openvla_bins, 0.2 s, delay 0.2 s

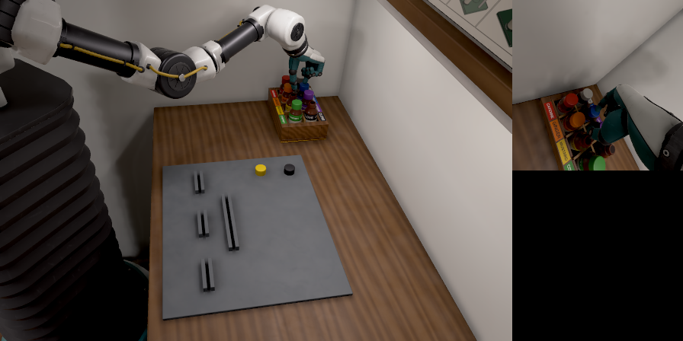R 127 -251 1192, -4 75 66, 69 -46 56, 20, tips 15 21 124, 15 68 124, 6 44 74, -10 40 66, -22 39 59. Base. Camera 735, 3 -74 -67

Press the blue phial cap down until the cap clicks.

128 121 122 133 131 125 93 128 123 128 128 136 128 128 128 128 128 128 128 128 128 128 128 128 128
